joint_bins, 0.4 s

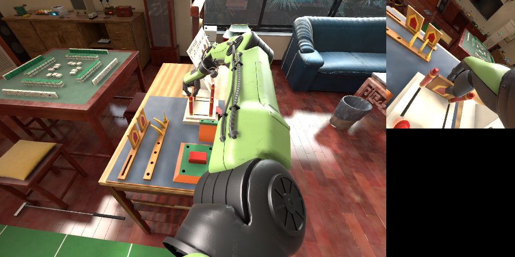R joints -52 107 45 54 88, 411 -674 126, 2 -8 -100, 94 34 -1, 4, tips 15 36 125, 23 54 125, 6 55 125, -10 40 61. Torso joints 679. Base. Head -62 46. Camera 72 -71 598, 34 -61 -72, -88 -48 -1

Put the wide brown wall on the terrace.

128 128 128 128 128 30 128 122 129 128 133 129 128 133 129 128 128 128 128 128 128 128 128 128
